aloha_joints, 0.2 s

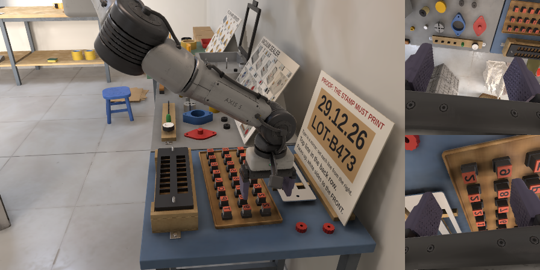R joints 43 66 -77 77 78 -57 98, 440 -532 71, -1 0 -100, -100 -9 1, 91. L joints 97 8 -82 97 98 -98 90, 445 -63 483, 0 0 -100, 0 -100 0, 94. Torso joints 416. Base. Camera 274 -1141 546, 3 88 -48, 100 -3 0
[1.696, 0.147, -1.430, 1.694, 1.715, -1.713, 1.565, 1.00, 0.756, 1.144, -1.340, 1.342, 1.355, -1.003, 1.703, 0.97, 0.416, 0.000, 0.000, 0.000]

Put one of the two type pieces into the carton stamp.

[1.696, 0.147, -1.430, 1.693, 1.714, -1.712, 1.565, 1.00, 0.735, 1.110, -1.337, 1.278, 1.358, -0.967, 1.672, 0.55, 0.416, 0.000, 0.000, 0.000]
